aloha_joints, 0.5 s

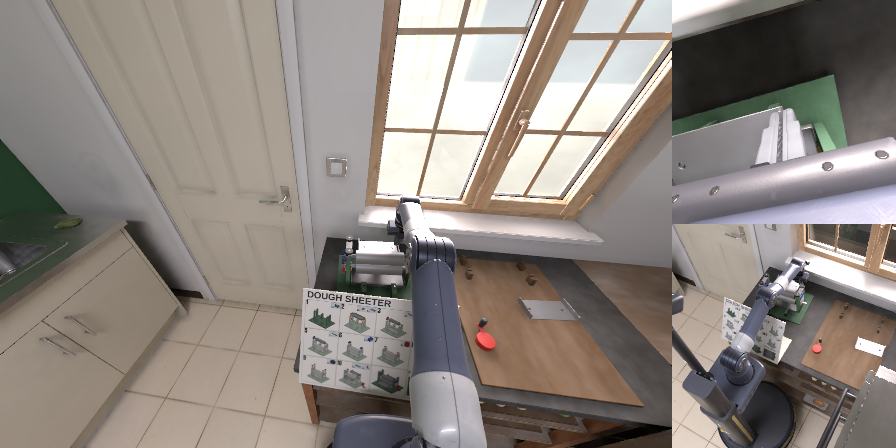R joints 3 78 18 1 74 -5, 780 -29 129, 17 1 -99, 4 -100 -1, 2. Torso joints 559. Base. Camera 28 162 798, 78 8 -61, 10 -99 0
[0.047, 1.366, 0.318, 0.021, 1.286, -0.090, 0.02, 0.559, 0.000, 0.000, 0.000]

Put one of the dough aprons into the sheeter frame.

[0.047, 1.380, 0.323, 0.024, 1.269, -0.091, 0.00, 0.559, 0.000, 0.000, 0.000]
